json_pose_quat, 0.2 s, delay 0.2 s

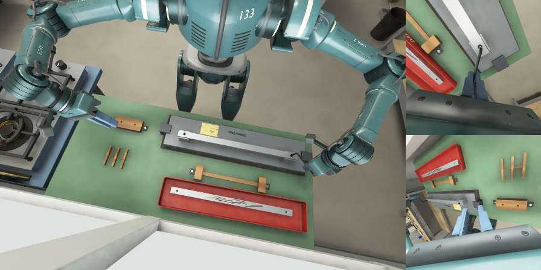R 413 -293 233, 1 54 -84, -1 -84 -54, 22. L 426 390 122, 2 1 -100, -63 78 -1, 4. Base. Camera 610 -11 770, -36 1 -93, -14 99 6
{"right": {"position": [0.413, -0.293, 0.233], "rotation": [0.284, -0.959, 0.008, -0.001], "gripper": 0.022}, "left": {"position": [0.426, 0.390, 0.122], "rotation": [0.011, -0.334, 0.943, 0.001], "gripper": 0.004}, "base": [0.000, 0.000, 0.000]}

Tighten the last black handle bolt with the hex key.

{"left": {"position": [0.420, 0.355, 0.146], "rotation": [0.009, -0.438, 0.899, 0.000], "gripper": 0.000}}
